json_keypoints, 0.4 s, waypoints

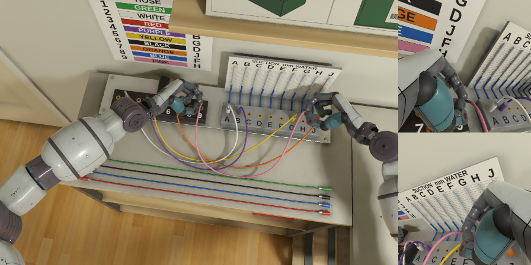R 941 -252 142, -1 85 -53, 100 1 0, 0, tips 22 49 134, 28 65 136, 9 56 78. L 948 70 77, 1 -82 -57, -100 -1 0, 0, tips 19 -50 134, 28 -65 137, 9 -56 80. Base. Camera 478 -9 1094, 34 6 -94, 16 -99 -1
{"right": {"points": [942.3, -353.0, 206.6, 931.0, -251.6, 142.5, 951.0, -251.4, 142.5], "thumb": [21.9, 48.7, 133.7], "index": [27.8, 64.9, 136.5], "middle": [8.8, 56.3, 77.9]}, "left": {"points": [946.7, 169.2, 145.2, 937.8, 70.2, 77.3, 957.8, 70.5, 77.2], "thumb": [18.5, -50.3, 133.7], "index": [27.7, -65.0, 136.7], "middle": [8.8, -55.8, 79.7]}, "base": [0.0, 0.0, 0.000]}

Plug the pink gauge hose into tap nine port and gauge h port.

{"right": {"points": [942.7, -353.0, 206.3, 931.3, -251.6, 142.3, 951.3, -251.4, 142.2], "thumb": [26.0, 59.9, 127.6], "index": [30.0, 53.9, 129.4], "middle": [8.8, 56.2, 78.0]}, "left": {"points": [946.4, 169.1, 138.4, 937.3, 70.1, 70.6, 957.3, 70.3, 70.5], "thumb": [27.5, -71.8, 120.2], "index": [32.6, -43.0, 120.8], "middle": [8.8, -55.8, 78.7]}}
